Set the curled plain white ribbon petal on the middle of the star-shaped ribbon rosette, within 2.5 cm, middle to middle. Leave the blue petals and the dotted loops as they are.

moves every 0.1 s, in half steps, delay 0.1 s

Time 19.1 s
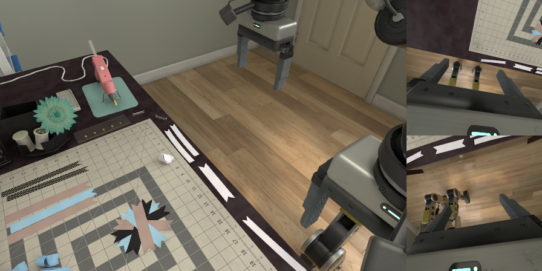C542 R530579386500600500445500583110e574505440 L538573280500600500445500583110e602531248

hold
R498500500
R490500501496500502500
R478502504492500503500e495522515
R463506508488502505500e490538523
R449512511487502507500e487552529
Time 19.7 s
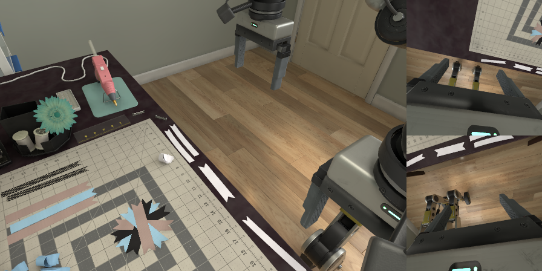C542 R527579387499600497445501583110e573507441 L538573280500600500445500583110e602531248

R439518514485500508500e481564530
R431526513483500508500e475576529
R425536512483498510500e468584521
R420546506485496510500e461590514
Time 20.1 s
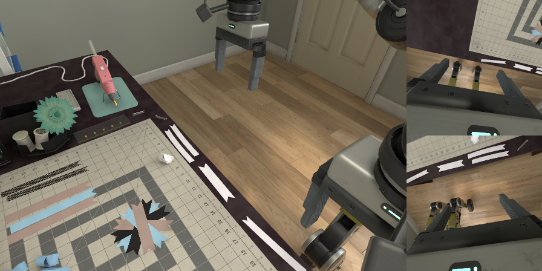C542 R515583389494599486445508583110e569521448 L538573280500600500445500583110e602531248

R421554496489494507500e452592501
R422562486491492507500e444590488
R427566473495488509500e441582476
R432562463501484508500
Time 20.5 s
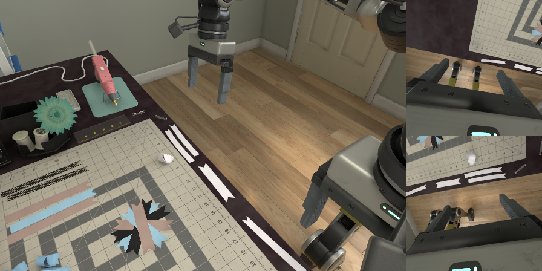C542 R498594389489596476441514580110e559540448 L538573280500600500445500583110e602531248

R437560456505482508500e441564456 Le502500500
R443550452505482508500e445550451
R451538449507482509500e451534451
R461532454509484509500e459526454
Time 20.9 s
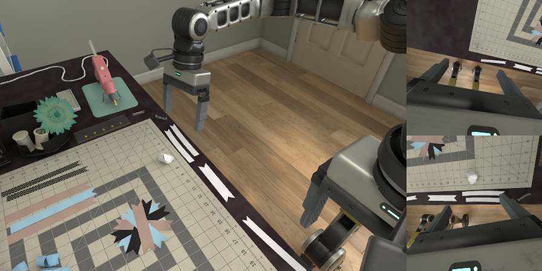C542 R483608379488596476429508570110e544556436 L538573280500600500445500583110e602530248

R468522461509486509500e468518461
R477514472507490505500e477510470
R484506484504494504500e486504481
R493502493e493502491
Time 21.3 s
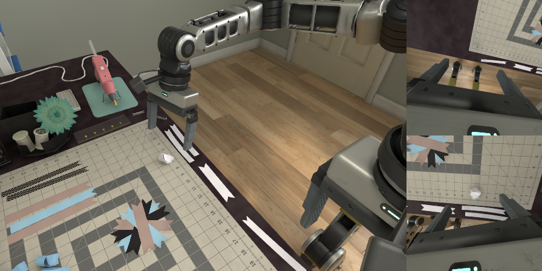C542 R477612371485597480423501564110e539558430 L538573280500600500445500583110e602531248

Re498498498
hold
hold
R498522496500500500460
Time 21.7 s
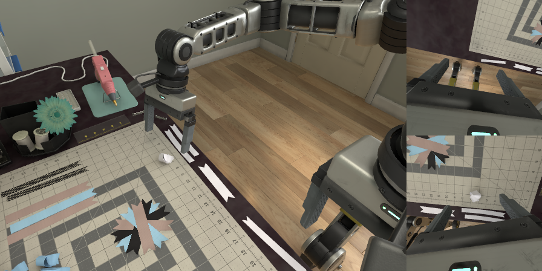C542 R476612370485597481422500563110e538558429 L538573280500600500445500583110e602531248

R495544494500500500460
R493554495500500500461
R493548495
R498536496
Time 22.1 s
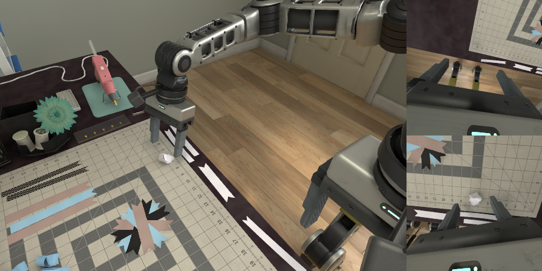C542 R475620370485597481422500563063e537560428 L538573280500600500445500583110e602531248

R498524498
R500512498
R500504498
hold
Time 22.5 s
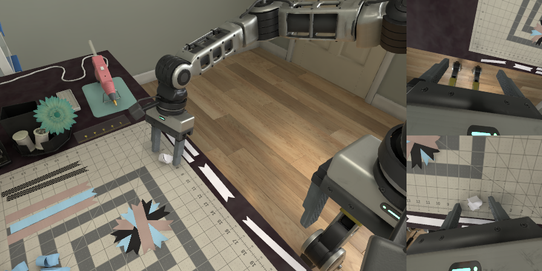C542 R475626369484597481422500563063e537562426 L538573280500600500445500583110e602531248

R500500500500500500460
R500500500500500500460
R500500500500500500460
hold
R500500500500500500460
R500500500500500500483
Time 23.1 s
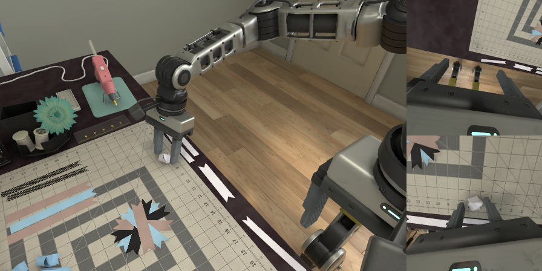C542 R475626369484597481422500563029e537563426 L538573280500600500445500583110e602531248

hold
hold
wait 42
R500496500
R500482500
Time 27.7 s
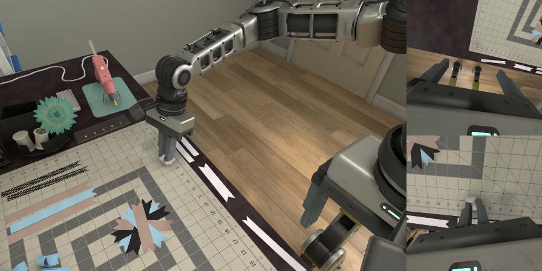C542 R475626369484597481422500563013e537563426 L538573280500600500445500583110e602531248

R500466498
R499452488
R496446480
R496464484
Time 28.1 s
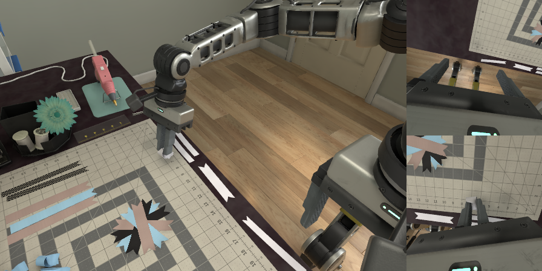C542 R475618367484597481422500563012e537561427 L538573280500600500445500583110e602531248

hold
R500500500
hold
R500500496
R496496478
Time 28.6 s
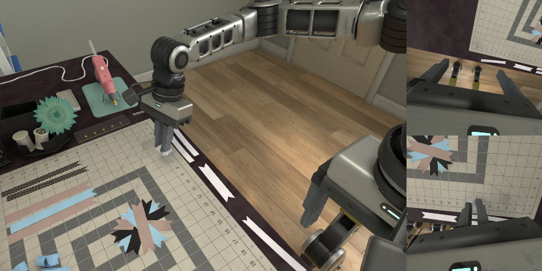C542 R474615366484597481422500563012e536560425 L538573280500600500445500583110e602531248

R491494455
R487494429
R483494413
R482498401500502502500
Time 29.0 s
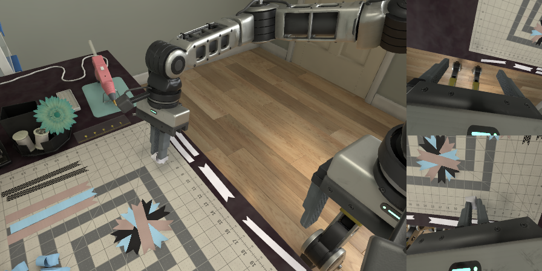C542 R472614357485597481422500563012e532562418 L538573280500600500445500583110e602531248

R482504399
R480516402
R481526409500500500500e483504407
R487538433
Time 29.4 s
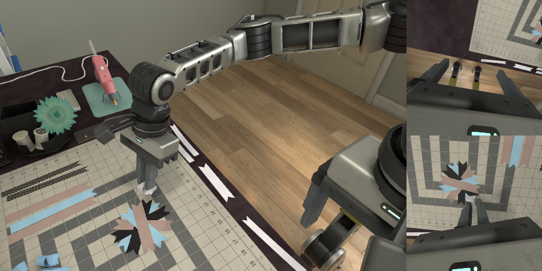C542 R468615336484597481423500564012e526565399 L538573280500600500445500583110e602531248

R492544461
R496540482
R499526494
R500512500
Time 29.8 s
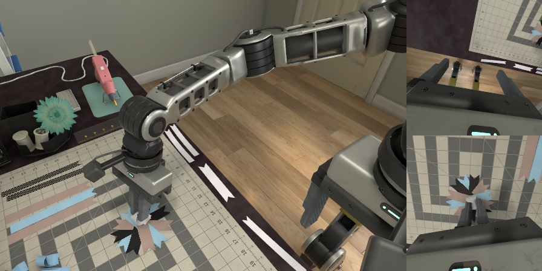C542 R466623326484597481423500564012e525567388 L538573280500600500445500583110e602530248

hold
hold
hold
R500500500500502500540
hold
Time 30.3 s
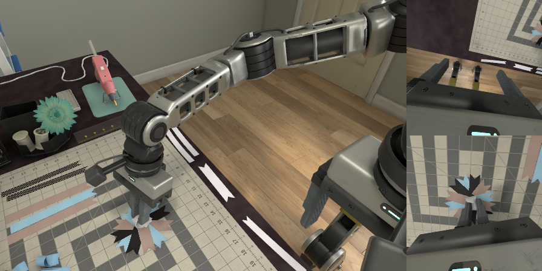C542 R466625326484597481423500564012e525568388 L538573280500600500445500583110e602531248

R500500500500500500500
hold
R500490500500500500511
R500474502
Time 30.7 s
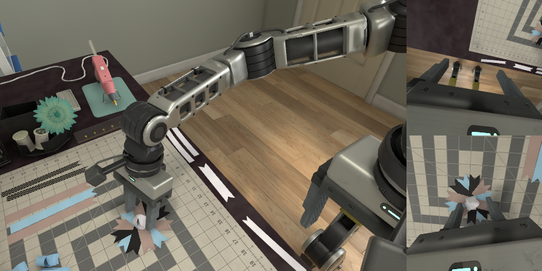C542 R466625326484597481423500564052e525568388 L538573280500600500445500583110e602531248

R504452502500500500505
R511436505
R517430508500500500505
R523430512
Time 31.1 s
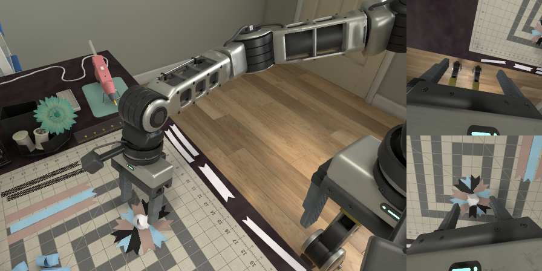C542 R467616326484597481423500564068e525564390 L538573280500600500445500583110e602530248

R529440511500500500503
R529452513
R523470510
hold
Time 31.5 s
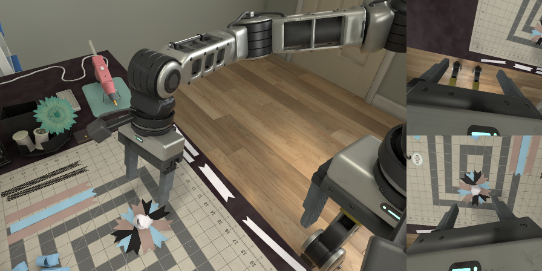C542 R473603329483597481423499564076e525560396 L538573280500600500445500583110e602531248

hold
hold
R500500500
hold
